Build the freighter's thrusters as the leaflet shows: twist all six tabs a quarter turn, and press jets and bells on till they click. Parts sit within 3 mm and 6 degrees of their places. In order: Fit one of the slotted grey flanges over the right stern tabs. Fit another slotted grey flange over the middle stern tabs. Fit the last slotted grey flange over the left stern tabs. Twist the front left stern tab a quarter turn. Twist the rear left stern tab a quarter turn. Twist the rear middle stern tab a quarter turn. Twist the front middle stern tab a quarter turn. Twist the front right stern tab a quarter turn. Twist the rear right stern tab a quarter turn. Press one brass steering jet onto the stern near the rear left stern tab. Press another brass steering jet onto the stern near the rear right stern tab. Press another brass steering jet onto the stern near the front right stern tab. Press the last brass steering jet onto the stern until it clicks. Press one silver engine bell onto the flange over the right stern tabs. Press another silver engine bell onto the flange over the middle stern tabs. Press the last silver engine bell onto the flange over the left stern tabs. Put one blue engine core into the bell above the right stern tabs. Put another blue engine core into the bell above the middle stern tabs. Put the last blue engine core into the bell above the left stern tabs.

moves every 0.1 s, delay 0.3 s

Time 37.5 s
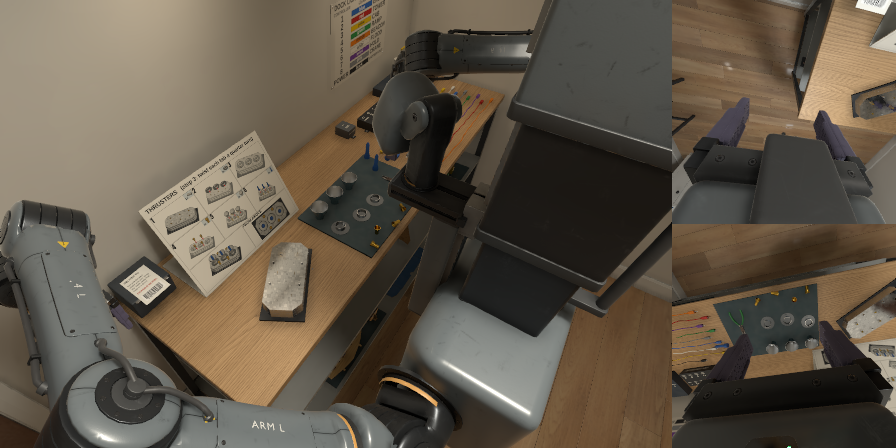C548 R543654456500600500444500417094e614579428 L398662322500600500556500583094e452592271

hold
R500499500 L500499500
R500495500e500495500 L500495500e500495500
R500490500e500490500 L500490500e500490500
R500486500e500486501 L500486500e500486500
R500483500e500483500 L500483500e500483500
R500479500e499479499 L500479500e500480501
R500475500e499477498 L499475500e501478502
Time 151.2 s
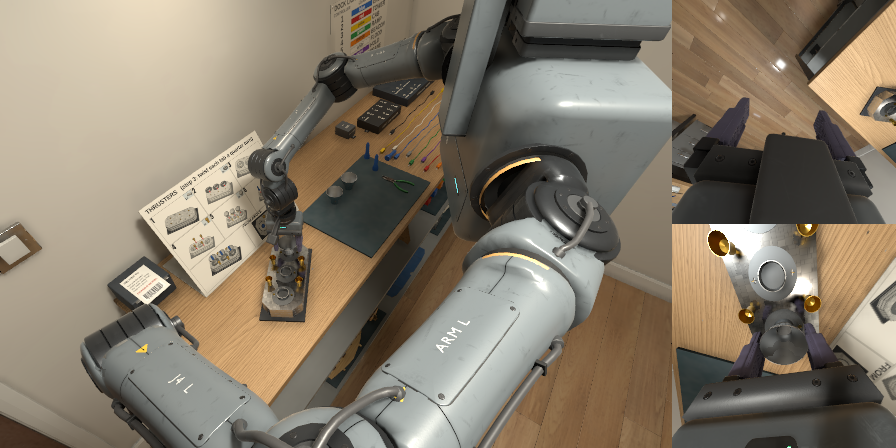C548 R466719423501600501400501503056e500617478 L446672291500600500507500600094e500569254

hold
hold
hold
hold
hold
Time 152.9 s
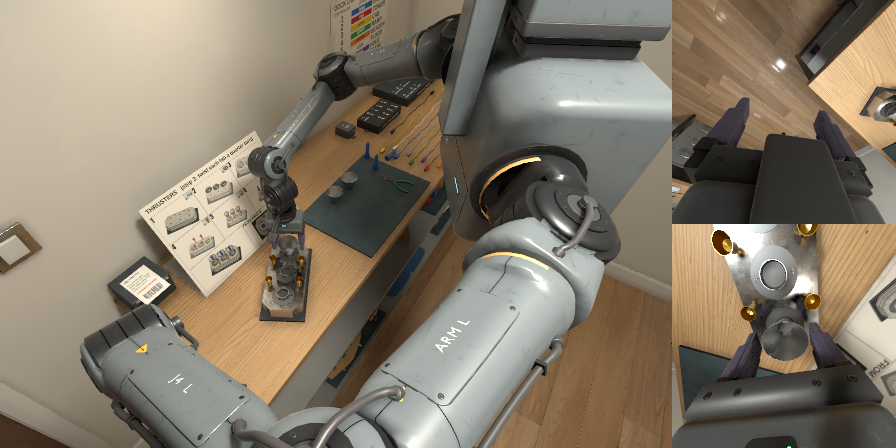C548 R466715424501600501400501503068e501614481 L446672291500600500507500600094e500569254

R525490547
R527496552499501500500
R529500554
R529500554500501500500
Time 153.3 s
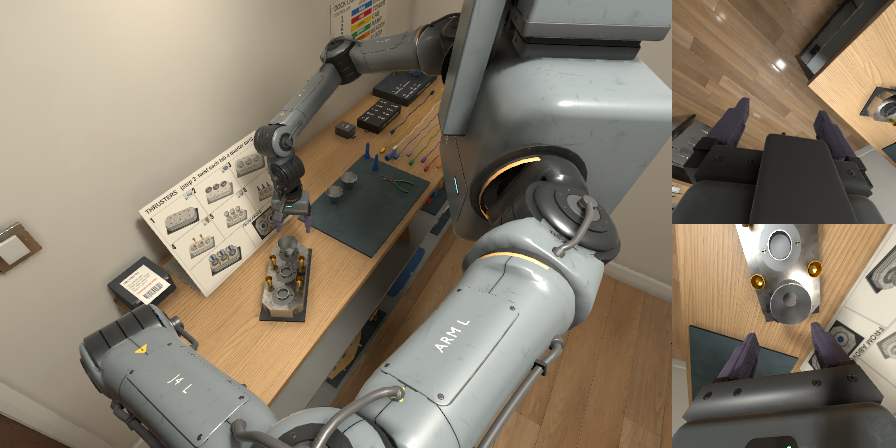C548 R473706436500600501400500504073e510608496 L446672291500600500507500600094e500569254

R529500554500501500500e543481530
R529501553
R528507551500501500500
R526515547
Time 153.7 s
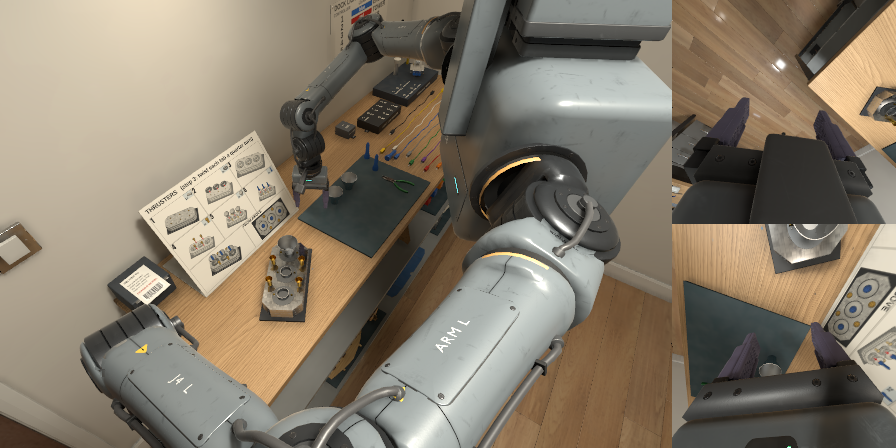C548 R484705457500600500400500505073e524604509 L446672291500600500507500600094e500569254

R520524538500501500500
R514528527
R508523515
R504515507
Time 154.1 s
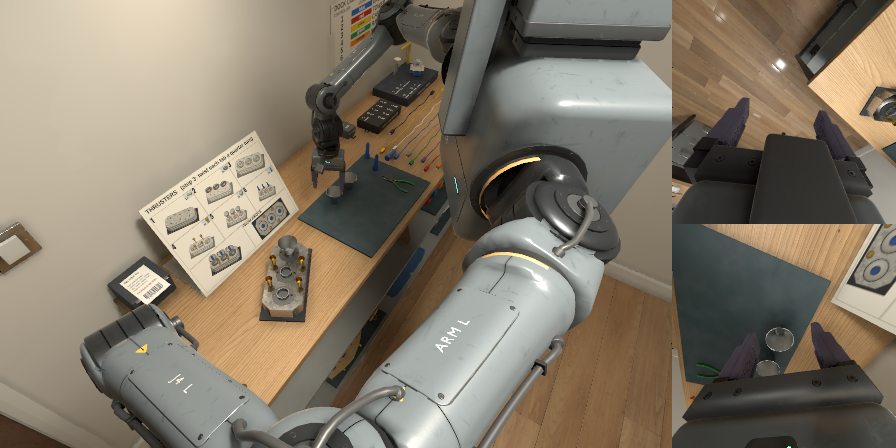C548 R495708480500600500400500506073e542597518 L446672291500600500507500600094e500569254

R500507502
R500502500
hold
hold
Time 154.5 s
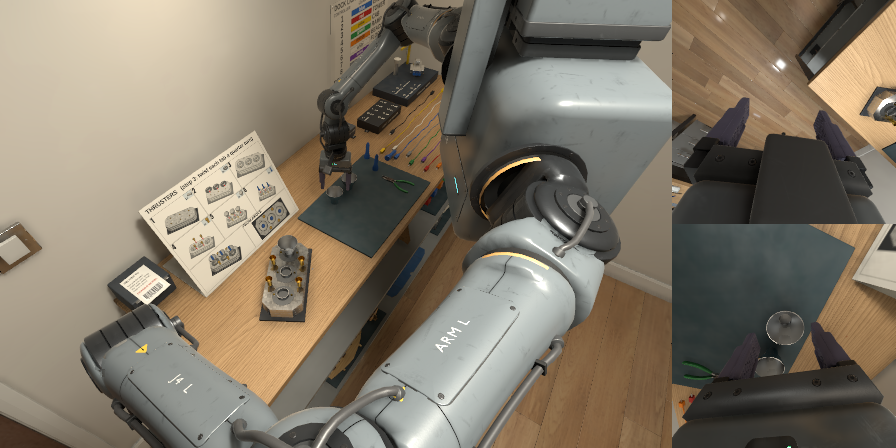C548 R500718488500600500400500507073e545599519 L446672291500600500507500600094e500569254

hold
hold
hold
R499500500
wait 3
R499504499
R499510499499500500500
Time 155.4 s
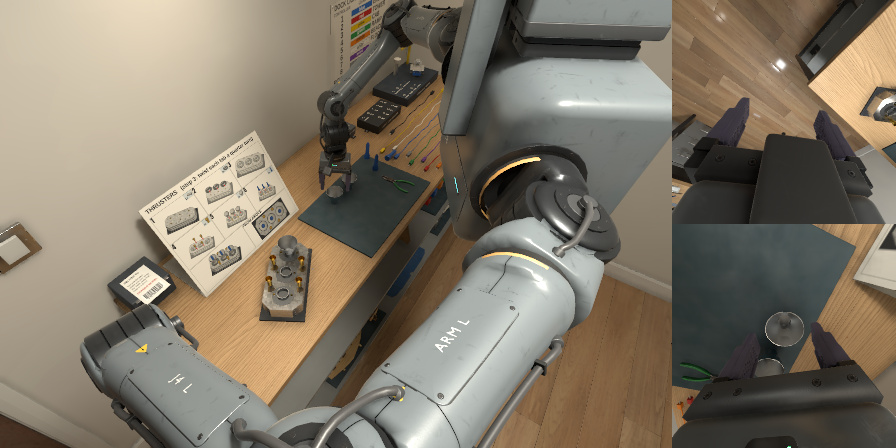C548 R499719488500600500400500507073e545599519 L446672291500600500507500600094e500569254

R499516499
R499519500500500500490
R500516500
R500511500
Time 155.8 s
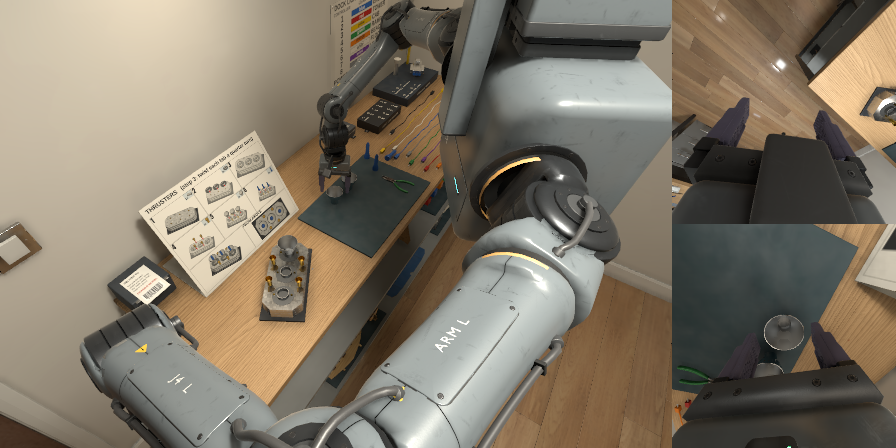C548 R499723487500600499400500507073e543601518 L446672291500600500507500600094e500569254

R500505500
R500502500
hold
R500500500500500500460
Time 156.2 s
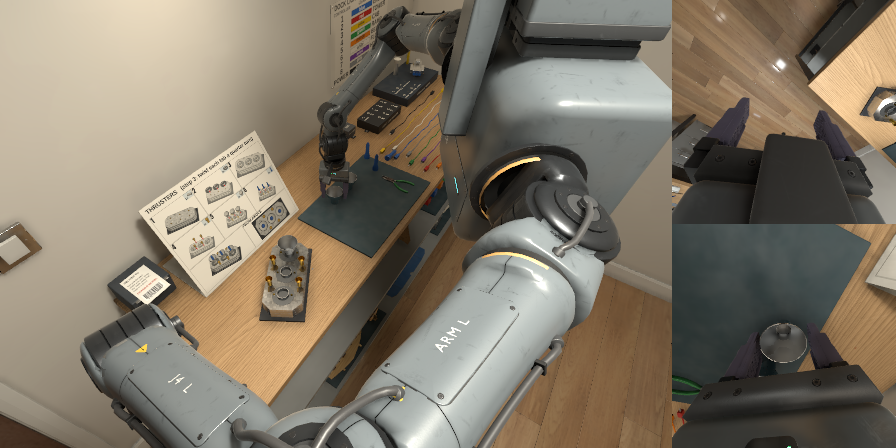C548 R499728487500600500400500507063e542604516 L446672291500600500507500600094e500569254

R500500500500500500460
R500500500500500500490
R500500500500500500490
R500500500500500500490
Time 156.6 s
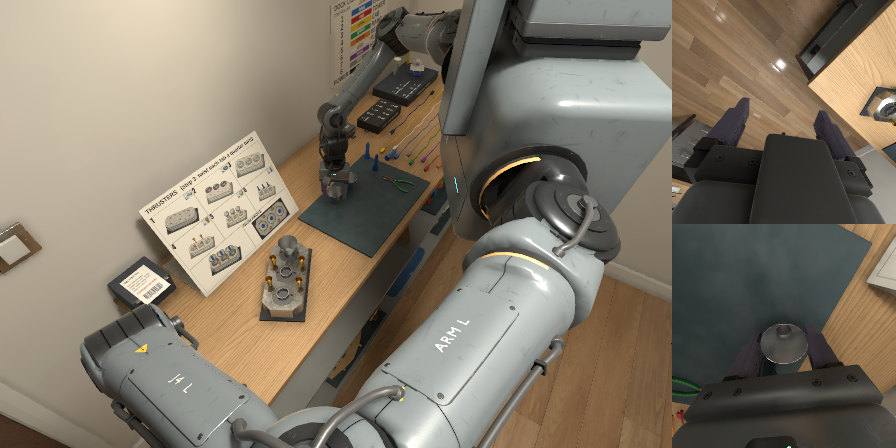C548 R499728487500600500400500507056e542604516 L446672291500600500507500600094e500569254

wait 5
R502494493
R503487484
R505478472
R507470462
R508465455
R508465452500499499500e486495498
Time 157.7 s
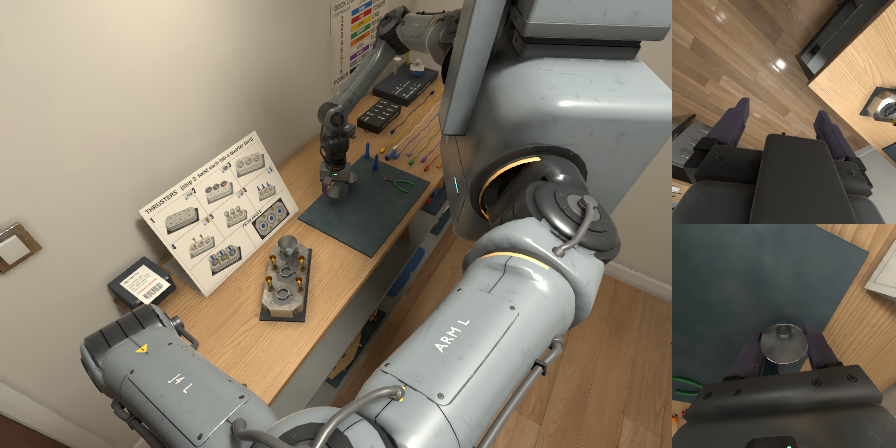C548 R500725484500600500400500507056e542603517 L446672291500600500507500600094e500569254

R504469451
R497475450
R489485446
R482494444500499500500
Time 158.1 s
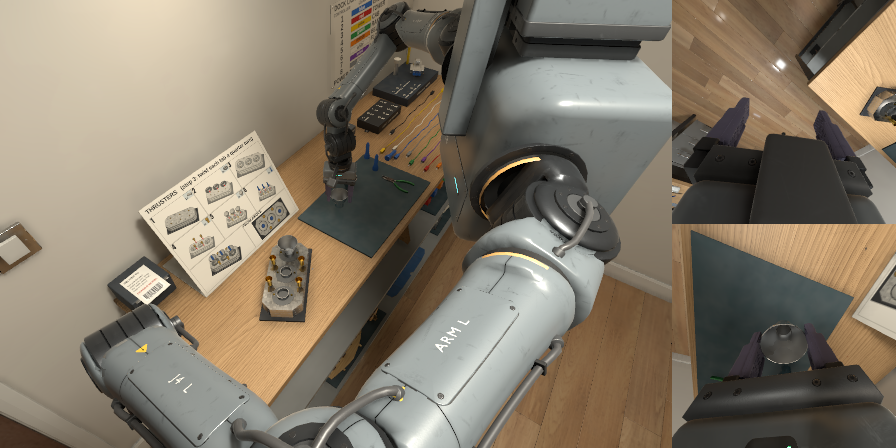C548 R503709463500600500400500506056e537601515 L446672291500600500507500600094e500569254

R477498443
R475500445500499500500e449510456
R469502450500499500500e451501454
R462504455500499500500e456495454
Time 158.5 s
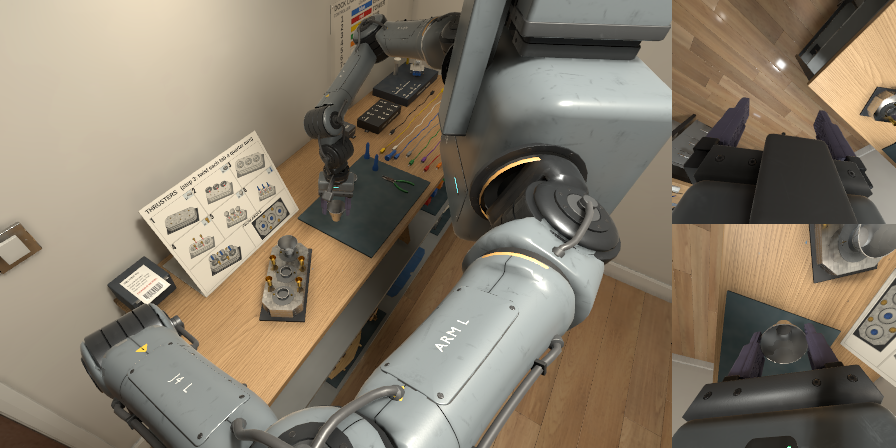C548 R498703439500600500400500505056e517609502 L446672291500600500507500600094e500569254

R456505460e463494456
R452506465500499500500e471497457
R458509472e480502462
R467511478
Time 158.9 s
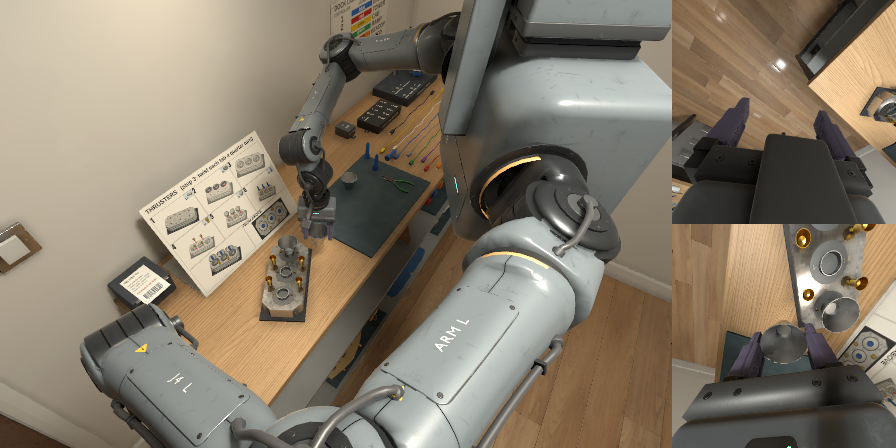C548 R484705418501600500400501504056e498608481 L446672291500600500507500600094e500569254

R480512487499499501500
R491509494
R498505499
hold
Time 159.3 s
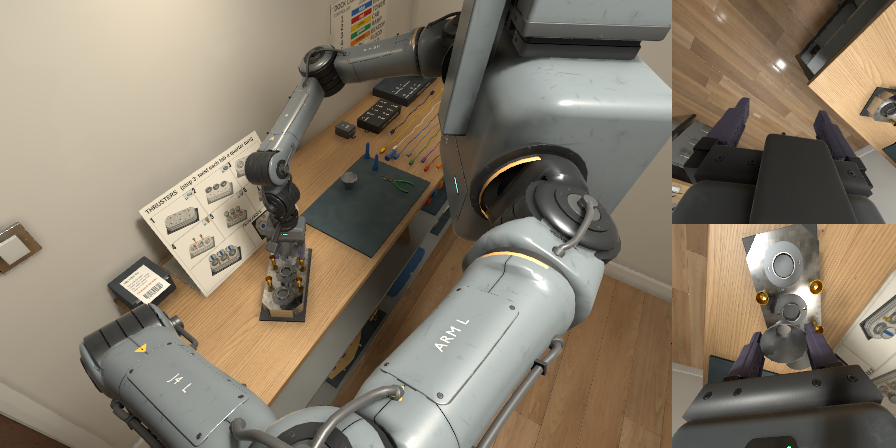C548 R467709406501600500400501503056e492609467 L446672291500600500507500600094e500569254

hold
hold
R500504500
R500508500
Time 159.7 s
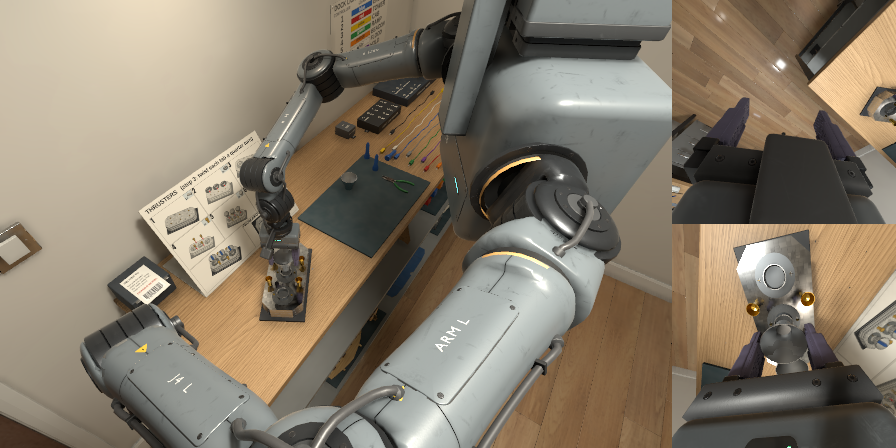C548 R466711405500600499400500503056e492610466 L446672291500600500507500600094e500569254

R500511500501500500500
R500512501
R500510500
R500508500
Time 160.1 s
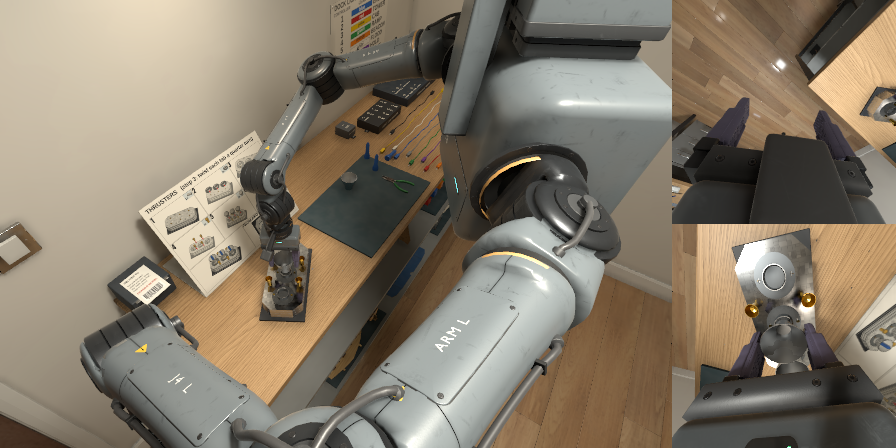C548 R466713405500600499400500503056e492611466 L446672291500600500507500600094e500569254

R500506500
R500505500
R500504500
R501507501
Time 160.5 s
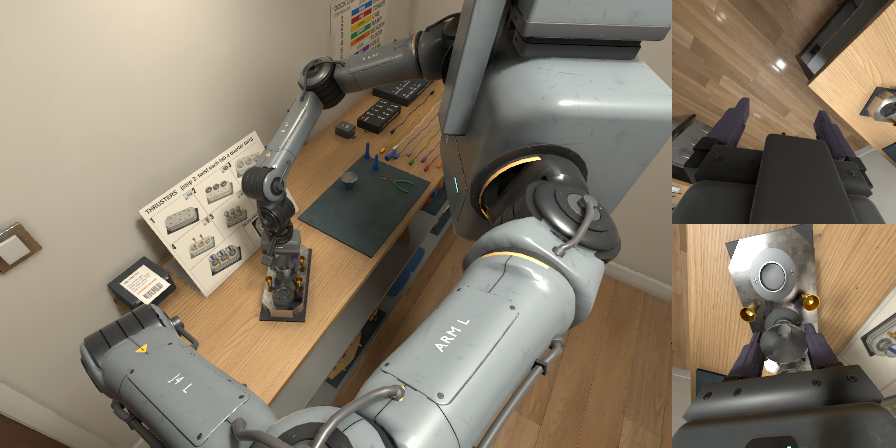C548 R466717405500600500400500503056e492613464 L446672291500600500507500600094e500569254

R502509501
R503511502
R505512502
R505513502
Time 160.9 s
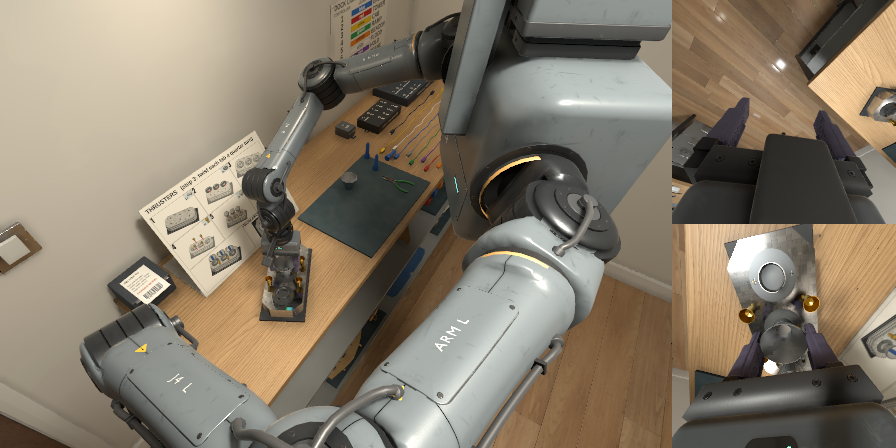C548 R465718405500600500400500503056e492614464 L446672291500600500507500600094e500569254

hold
hold
R502507502
R500503501
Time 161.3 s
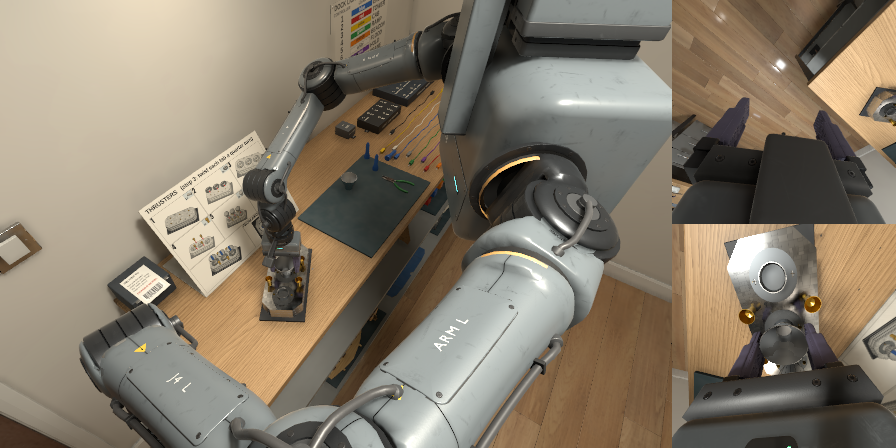C548 R466719405500600500400500503056e493614464 L446672291500600500507500600094e500569254

R499500500
R498497500
hold
R498497499
hold
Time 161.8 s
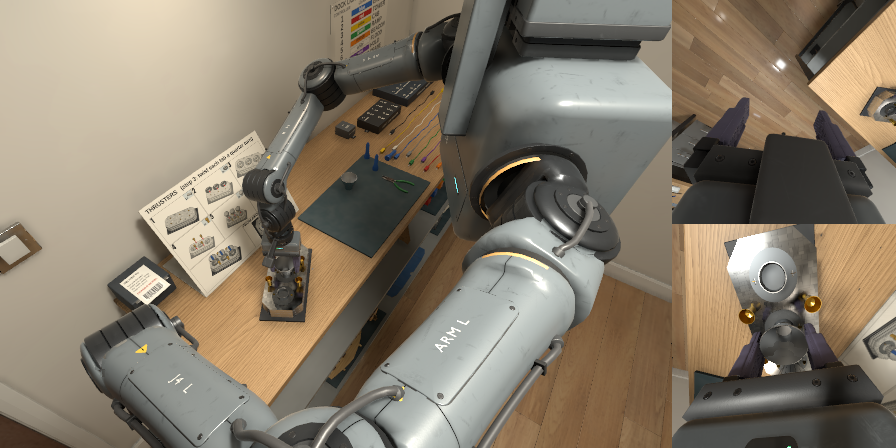C548 R466719405500600500400500503056e492614464 L446673291500600500507500600094e500569254

hold
R499499500
R500500501500500500512
hold
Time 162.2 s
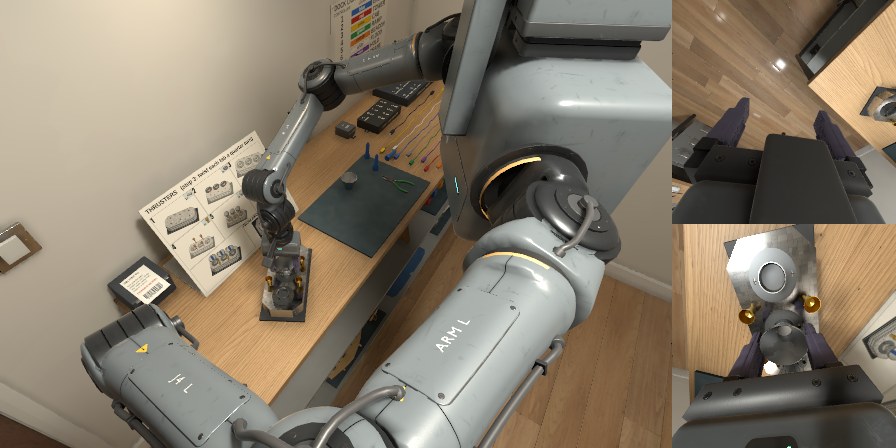C548 R466719405500600500400500503056e492614463 L446672291500600500507500600094e500569254

R501501501
hold
hold
R500500500
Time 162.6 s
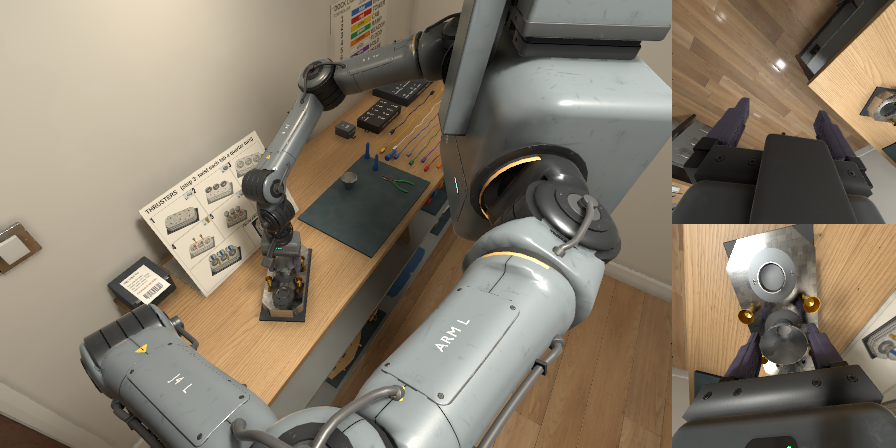C548 R465718405500600500400500503068e492614464 L446672291500600500507500600094e500569254

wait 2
R500495500
R500488501500500500505
R502479505500501500500
R506473511500502500500
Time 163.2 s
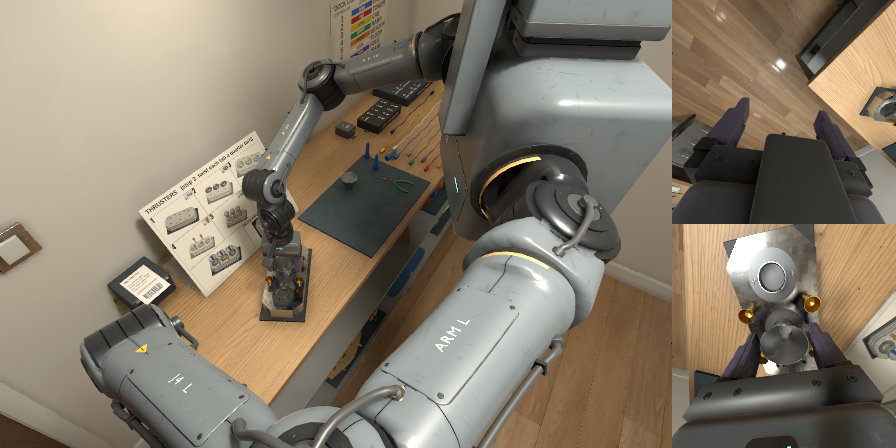C548 R466718405500600500400500503068e492614464 L446672291500600500507500600094e500569254

R511473525500504500500
R517476538500506499500
R522477547500507499500
R524479550500508500500
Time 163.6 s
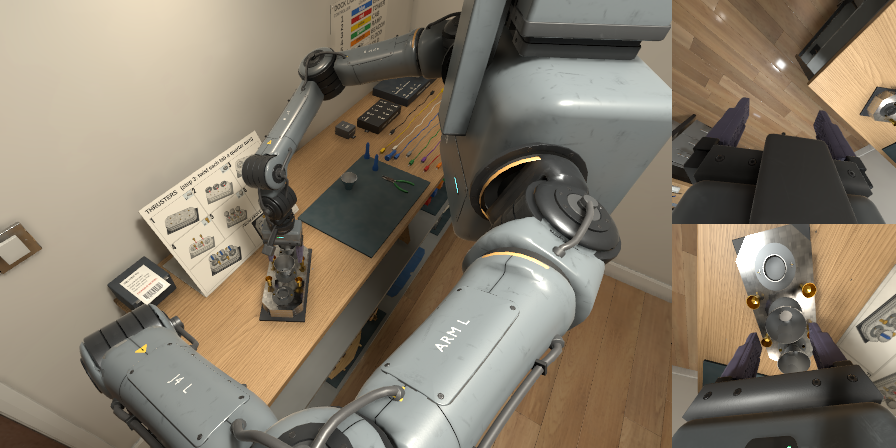C548 R467709409500600500400500505071e492610469 L446672291500600500507500600094e500569254

R525483552500509500500
R525488552500509499500
R526493553500509499500
R526498555500509499500
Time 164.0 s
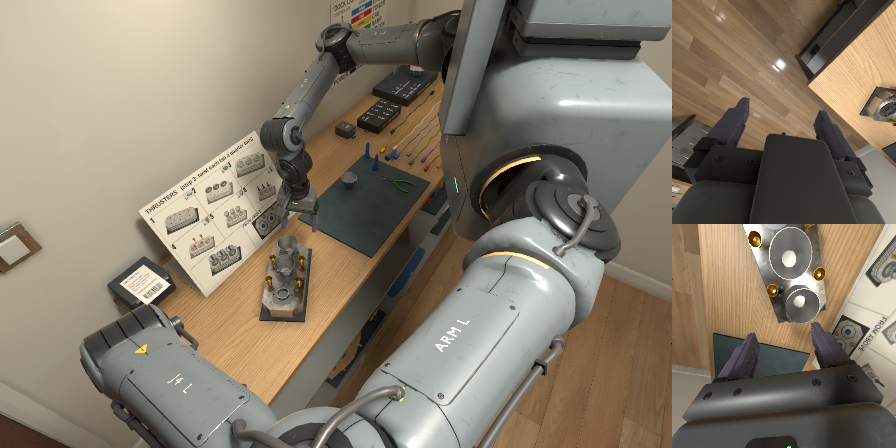C548 R478698433500600500402500518073e506602494 L446672291500600500507500600094e500569254

R527500556500509499500
R526501555500509500500
R526504554500508500500
R525508553500508500500
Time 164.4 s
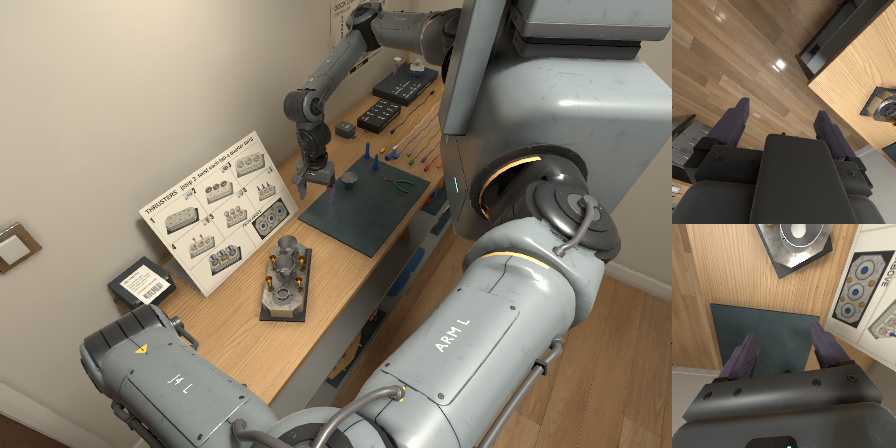C548 R489696457501600500405501532073e526596512 L446672291500600500507500600094e500569254

R524515551500509500500
R524522550501508500500
R523527549501508500500
R522529547500508500500
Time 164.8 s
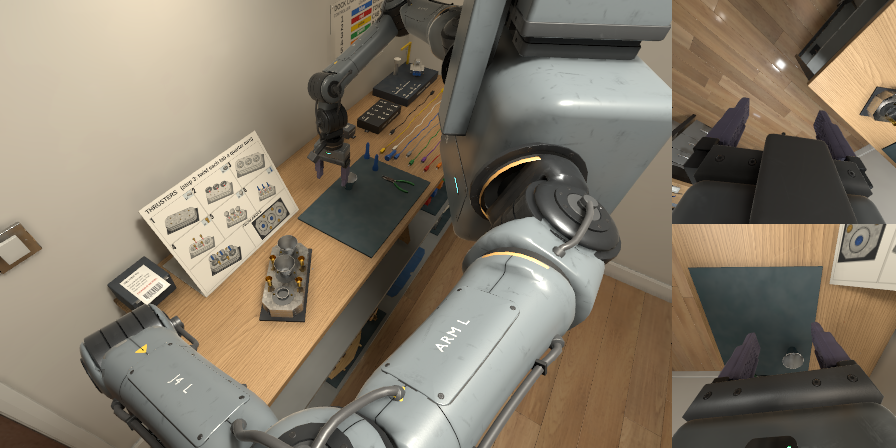C548 R500700480500600500410501544073e547591521 L446672291500600500507500600094e500569254

R519528541500507500500
R515526532500505500500
R509520519
R504513508500501501500
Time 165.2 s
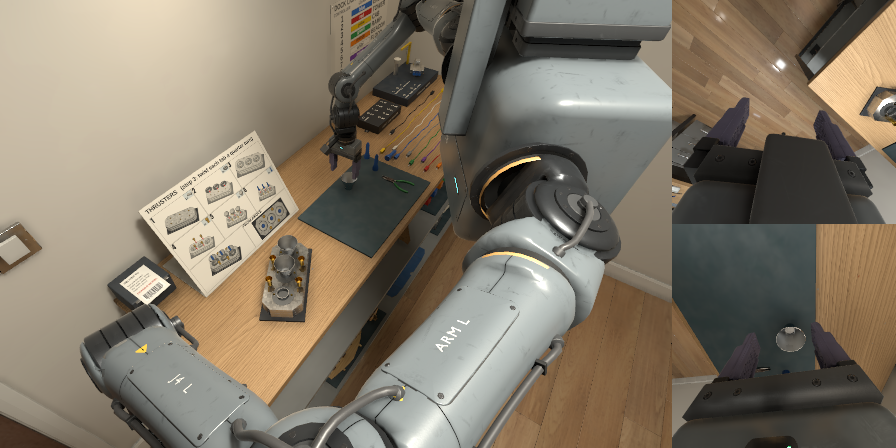C548 R508711499501600500415501553073e556590522 L446672291500600500507500600094e500569254

R501506502
hold
hold
R499505499
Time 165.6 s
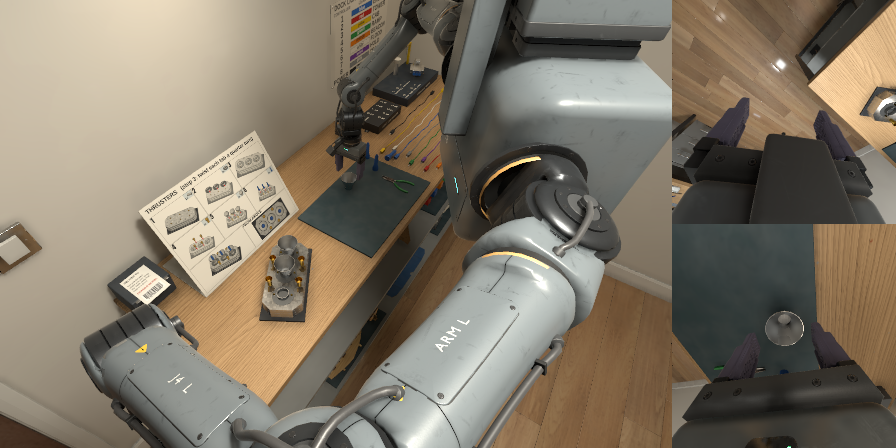C548 R512719506500600500417500556073e557591522 L446672291500600500507500600094e500569254

R499510499
R499516499e489506498
R499519500501500500490
R499516500
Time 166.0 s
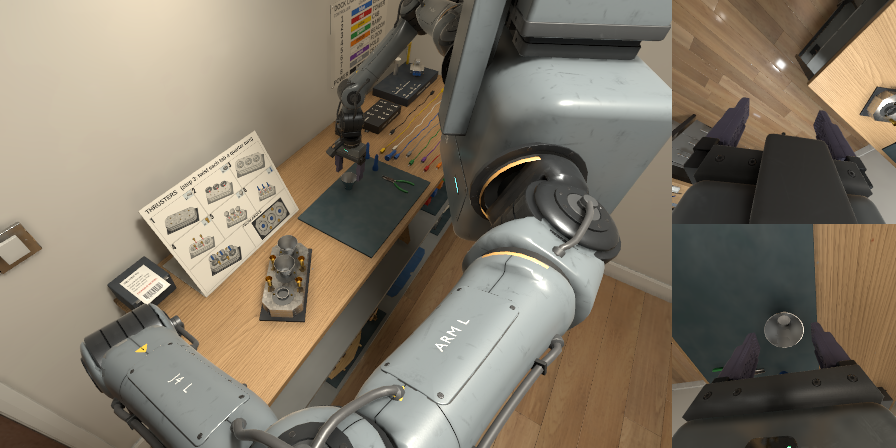C548 R512721506500600500417500556073e555593522 L446672291500600500507500600094e500569254

R501511500
hold
R500501500
hold
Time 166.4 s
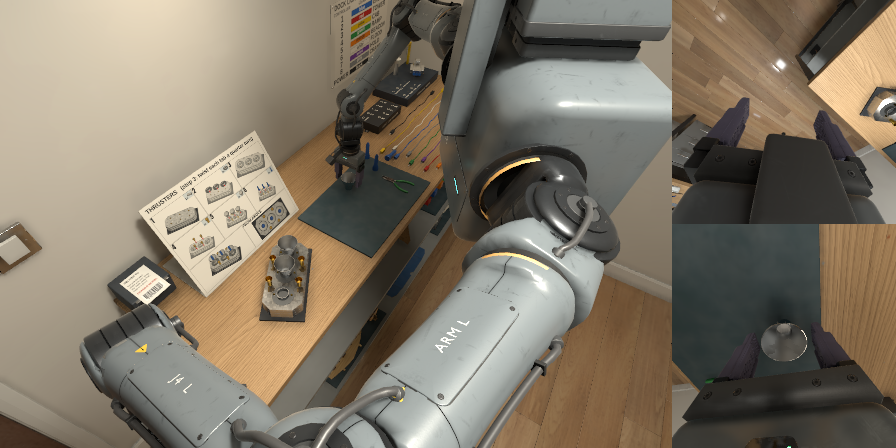C548 R511728506500600501417500556073e551596521 L446672291500600500507500600094e500569254

R500500500500500500460
R500500500500500500460
R500500500500500500490
R500500500500500500490
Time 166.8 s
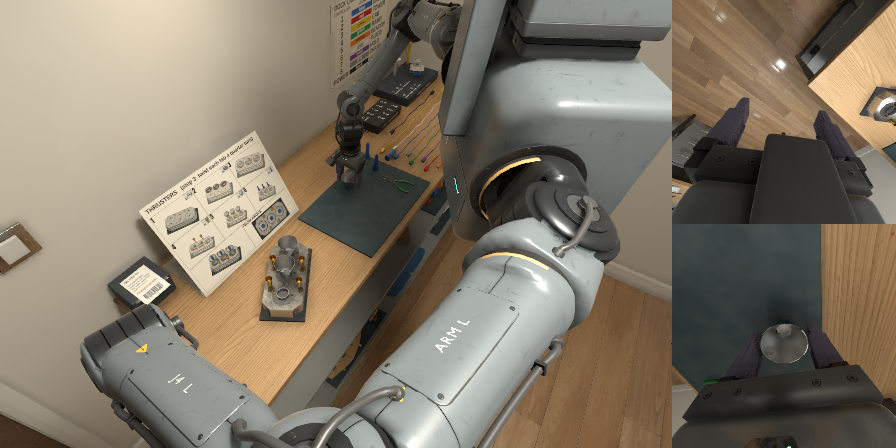C548 R511728506500600501417500556056e551596521 L446672291500600500507500600094e500569254

R500500500500500500490
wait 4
R503493494
R506484487500499500500
R511473477500498500500
R515464468500497500500
R516460463500496500500
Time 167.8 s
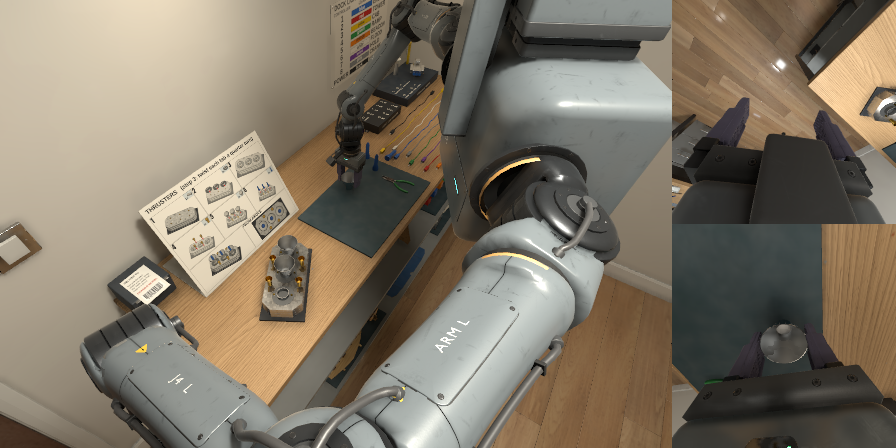C548 R512727505500600501417500556056e552596521 L446672291500600500507500600094e500569254

R513462459499496500500
R504472453499495499500
R493483448500493499500
R482492443500492500500
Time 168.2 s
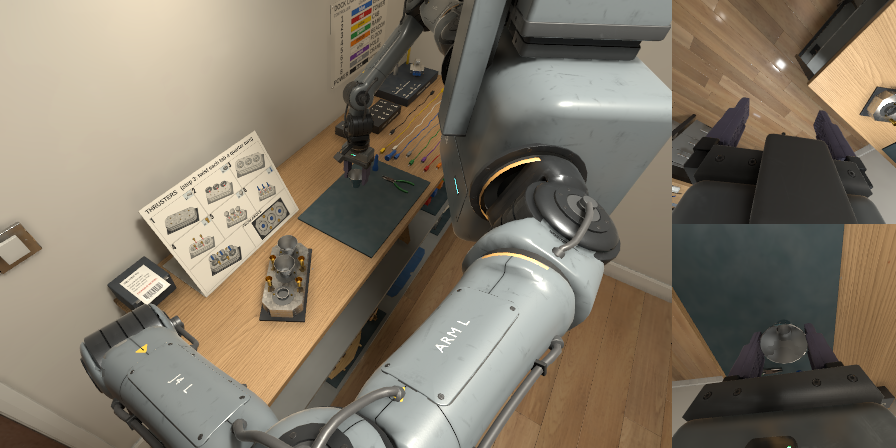C548 R518712492500600501415499552056e560589523 L446672291500600500507500600094e500569254

R478498441500492500500e440524484
R476500440500492500500
R475499441500492500500
R477500441500492499500
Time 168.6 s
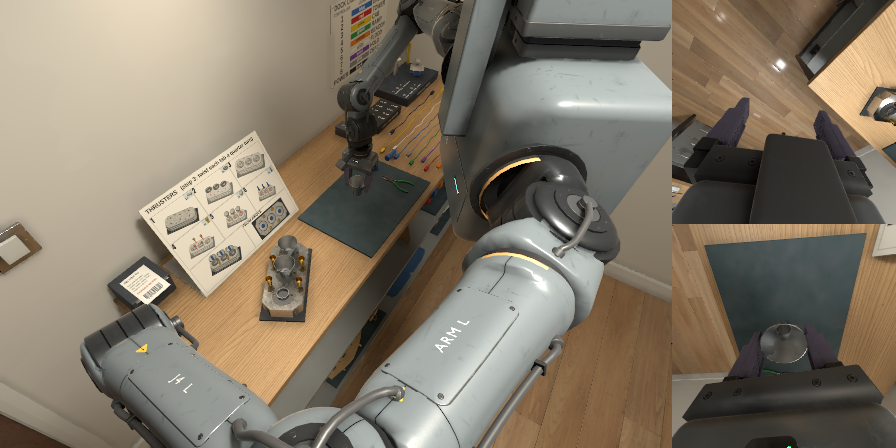C548 R516703470500600500410500544056e551593521 L446672291500600500507500600094e500569254

R477500441500492500500
R476500441500492500500e445516452
R476500441500492500500e448509448
R475500441500492500500e450500442
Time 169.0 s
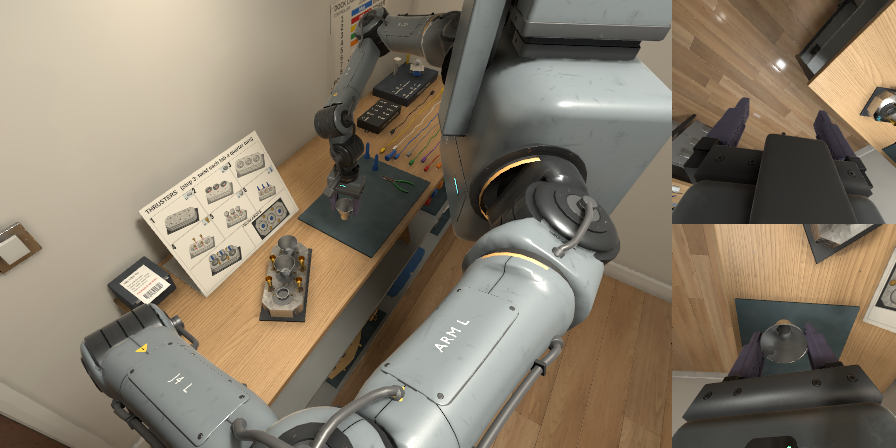C548 R505703440500600500405500531056e517606503 L446672291500600500507500600094e500569254

R476500441500491500500e454492440
R473500443500492500500e463492442
R470501448500492500500e473495445
R462504458499493500500
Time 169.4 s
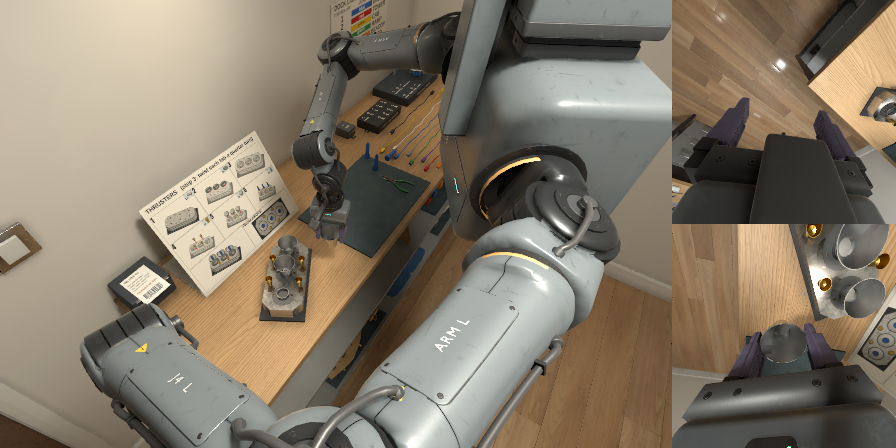C548 R494704414500600501402500519056e495606478 L446672291500600500507500600094e500569254

R454507468499494501500
R454510478500495501500
R461513484500496500500
R476512492
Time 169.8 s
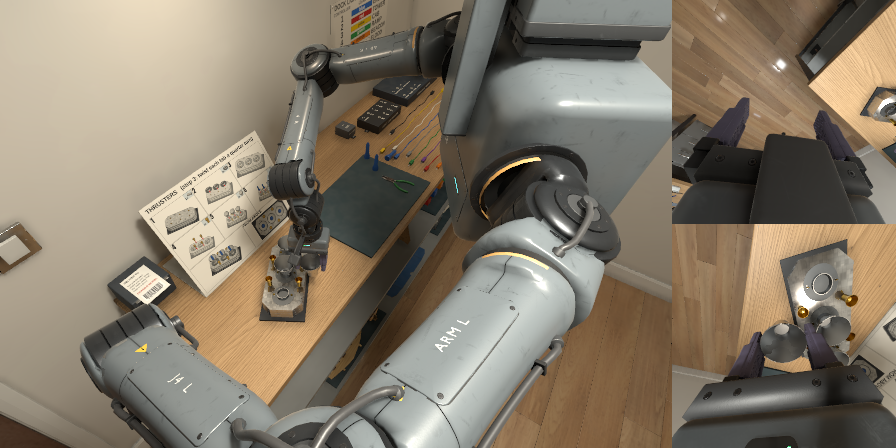C548 R482705395501600501400500509056e488605461 L446672291500600500507500600094e500569254

R490510497
R497506500
hold
hold
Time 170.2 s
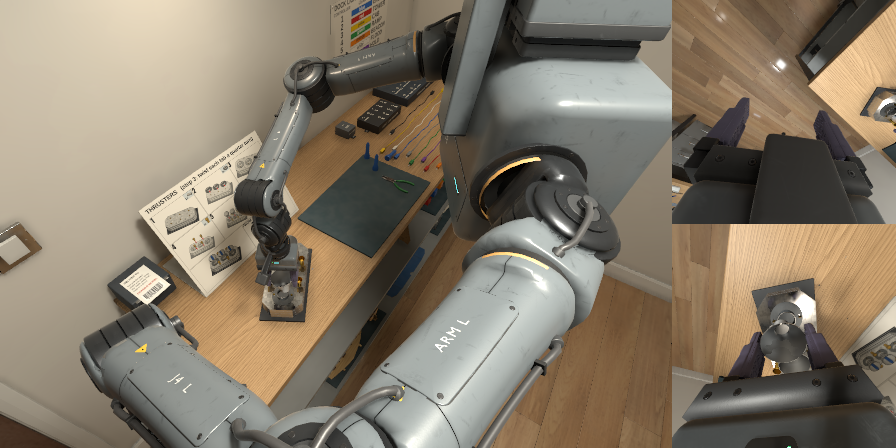C548 R465710387501600501400501503056e486607448 L446672291500600500507500600094e500569254

hold
R501503500
R501507500500500501500
R501510501
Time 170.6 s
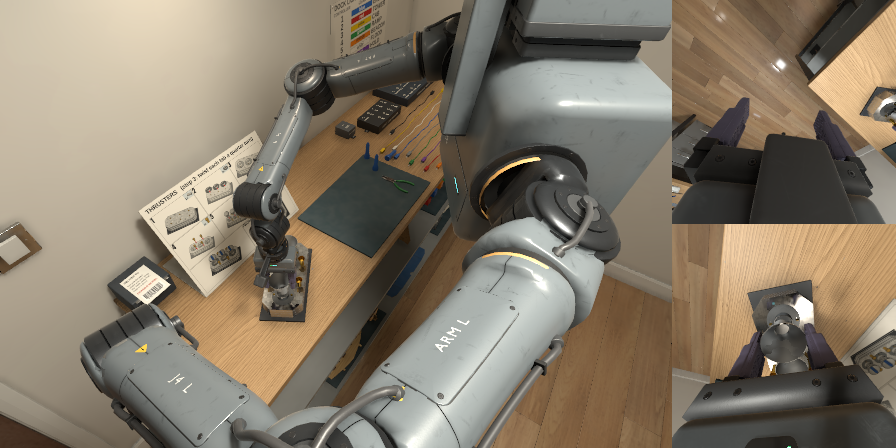C548 R465711387500600501400500503056e486607448 L446672291500600500507500600094e500569254

R500511501
R499510500
R500508500
R501509500
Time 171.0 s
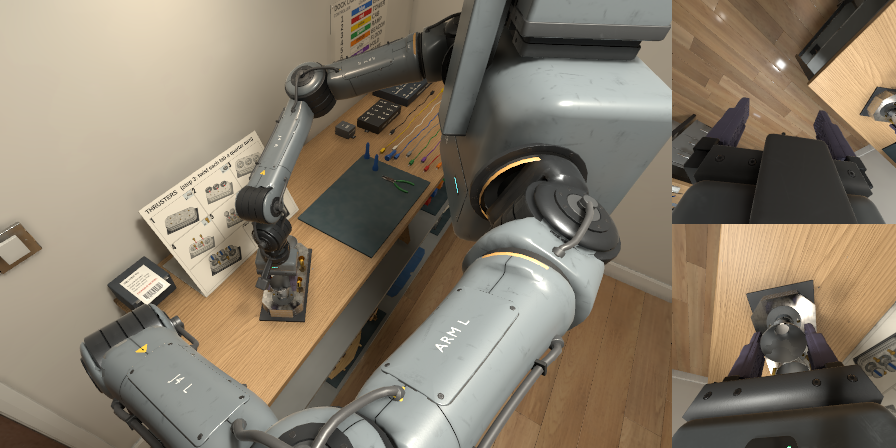C548 R465715387499600501400499503056e487609447 L446672291500600500507500600094e500569254

R502511500
R502513501
R503515502
R504518502
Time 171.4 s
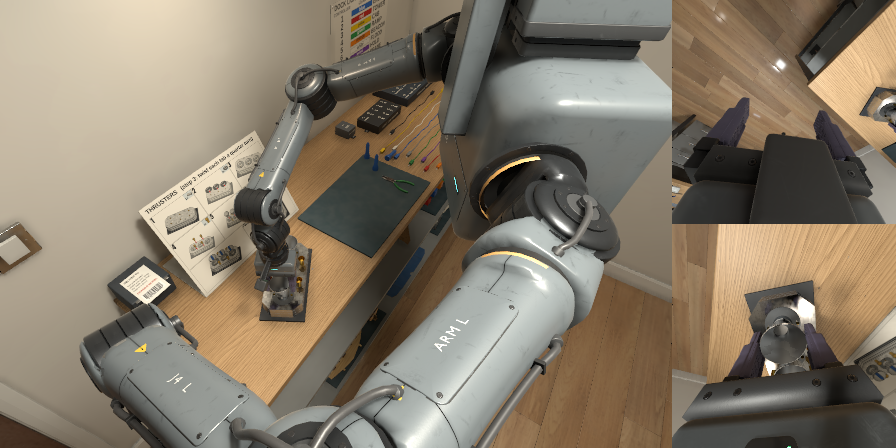C548 R465715387500600500400500503055e487609446 L446672291500600500507500600094e500569254

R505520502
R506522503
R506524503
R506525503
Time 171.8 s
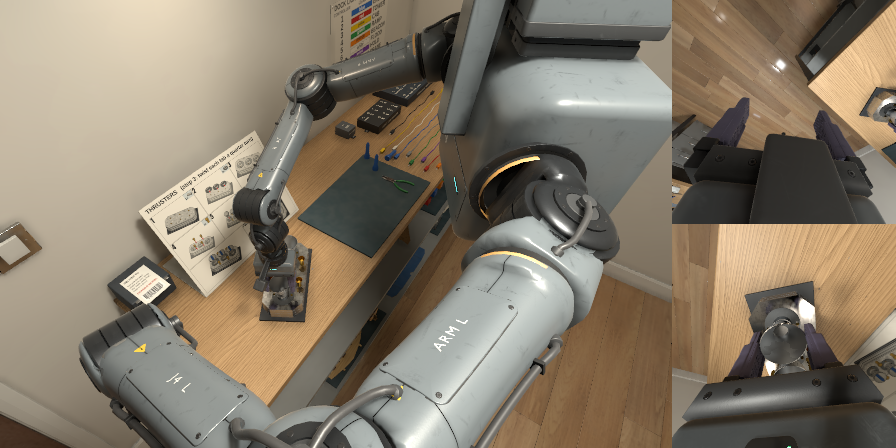C548 R465715387502600500400502503055e487610446 L445672291500600500507500600094e500569254

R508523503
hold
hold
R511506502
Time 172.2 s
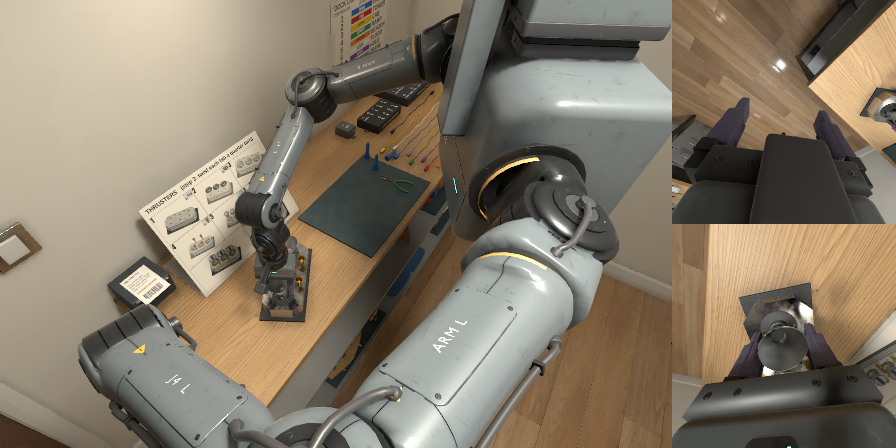C548 R463719387497600500400497503054e487612446 L445672291500600500507500600094e500569254

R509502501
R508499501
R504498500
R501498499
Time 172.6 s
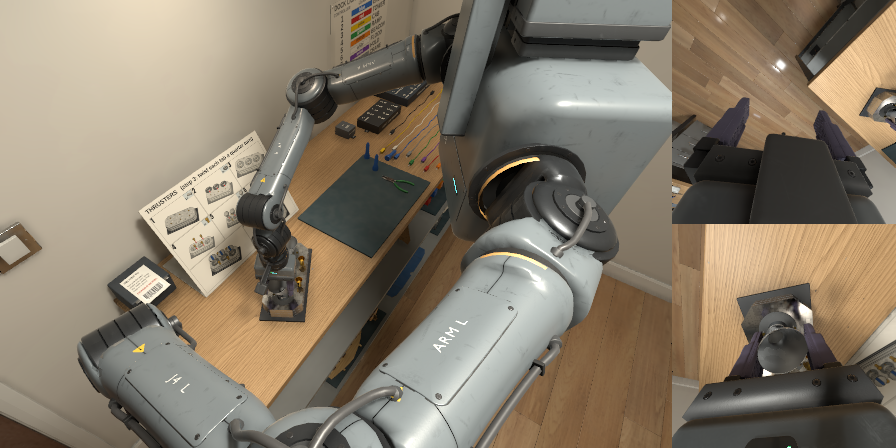C548 R464719387498600500400498503054e487611446 L446672291500600500507500600094e500569254

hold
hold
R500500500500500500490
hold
